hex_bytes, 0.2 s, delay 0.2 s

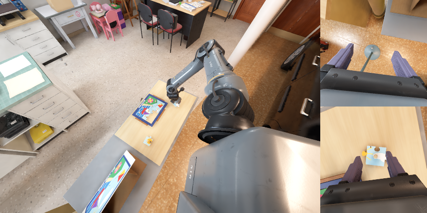R 145 834 514, 24 92 31, 79 0 -61, 58. L -204 690 -444, -26 96 -5, 52 18 84, 94. Base. Head -73 61. Camera 902, 0 88 48, 100 0 0

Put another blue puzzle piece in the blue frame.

8077FF7FE80080080060E800800800800800800000800800800800800
